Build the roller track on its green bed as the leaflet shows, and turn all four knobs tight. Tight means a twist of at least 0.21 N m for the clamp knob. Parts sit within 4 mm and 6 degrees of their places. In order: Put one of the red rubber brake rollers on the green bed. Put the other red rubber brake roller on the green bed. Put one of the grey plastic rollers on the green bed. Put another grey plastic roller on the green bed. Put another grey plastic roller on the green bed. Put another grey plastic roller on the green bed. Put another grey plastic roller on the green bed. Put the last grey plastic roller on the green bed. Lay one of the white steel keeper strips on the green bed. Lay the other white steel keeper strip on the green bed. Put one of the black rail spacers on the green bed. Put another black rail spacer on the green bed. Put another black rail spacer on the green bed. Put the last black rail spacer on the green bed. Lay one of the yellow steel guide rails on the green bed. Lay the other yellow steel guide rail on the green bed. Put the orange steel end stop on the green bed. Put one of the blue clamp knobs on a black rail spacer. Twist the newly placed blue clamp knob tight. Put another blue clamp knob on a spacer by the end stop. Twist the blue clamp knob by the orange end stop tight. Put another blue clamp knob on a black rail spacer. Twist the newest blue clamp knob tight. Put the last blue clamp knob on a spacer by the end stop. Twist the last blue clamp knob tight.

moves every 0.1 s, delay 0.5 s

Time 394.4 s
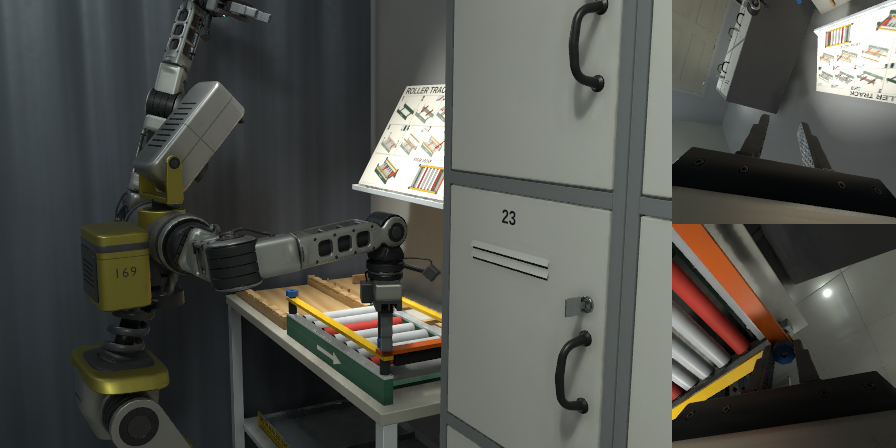C509 R520613577500600500484500401027e457566542 L457451701579528446553513584041e394503713

R501499501500555500500
R501499501500555500500
R501499501500555500500e502502501
R501499501500556500500 Le500501504
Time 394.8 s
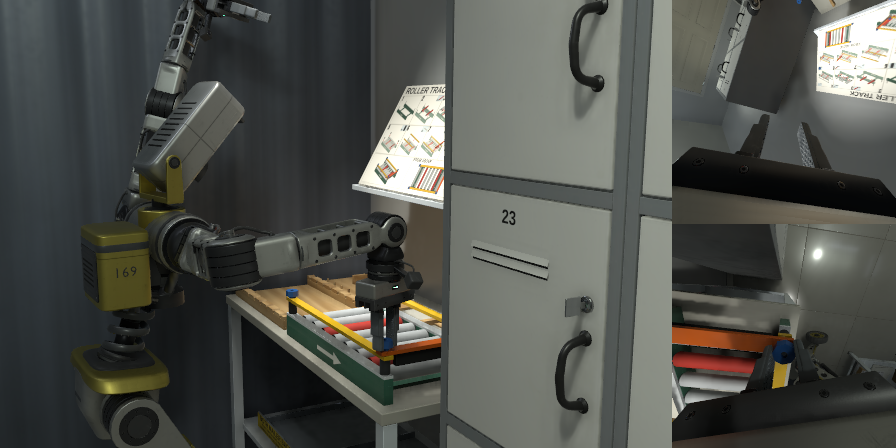C509 R520613576500600500416500446027e457565542 L457451701579528446553513584041e394503712

R501499501500547500500
R501499501500532500500
R501499501500517500500
R501499501500507500500
